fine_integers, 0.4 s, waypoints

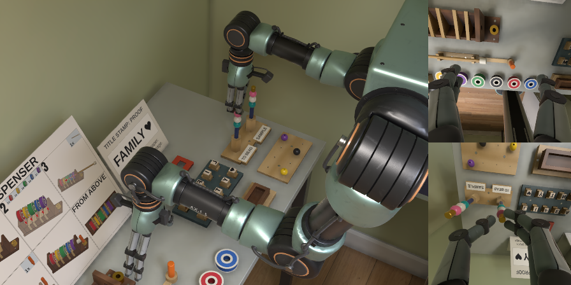R 512 -311 970, 0 0 -100, -12 99 0, 13, tips 0 -16 145, 12 14 146, -12 15 147. L 487 175 971, 0 0 -100, 0 -100 0, 126, tips 0 75 145, 12 -74 147, -12 -74 147. Base. Camera 15 868 2127, 30 -63 -71, -89 -45 2
51195,-31111,97013,1880,-31317,3,1319,0,-1551,14547,1152,1449,14632,-1152,1507,14654,48687,17472,97067,-31410,-2,32,12610,0,7515,14544,1152,-7409,14653,-1151,-7409,14653,0,0,0

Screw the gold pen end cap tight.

51427,-30919,97042,13175,-28455,-13,151,0,-876,14549,1151,848,14639,-1151,845,14661,48687,17481,97068,-31414,-1,17,12610,0,7516,14544,1152,-7410,14652,-1151,-7410,14652,4,9,4
